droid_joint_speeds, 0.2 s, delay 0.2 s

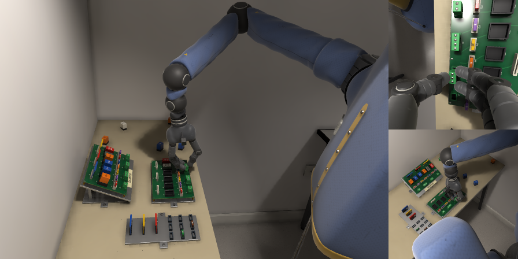R joints 104 36 -118 116 -73 10 141, 618 -195 66, -18 -7 -98, 89 43 -19, 8, tips 0 -17 176, 15 13 177, -15 13 177. Torso joints 706. Base. Camera 312 746 748, 25 -84 -47, -94 -32 7

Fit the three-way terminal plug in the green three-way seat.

[0.00, 0.00, 0.00, 0.00, 0.00, 0.00, 0.00, 1.00, 0.000, 0.000, 0.000, 0.000, 0.000, 0.000, 0.000, 0.000, 0.000, 0.000, 0.000, 0.000, 0.00]
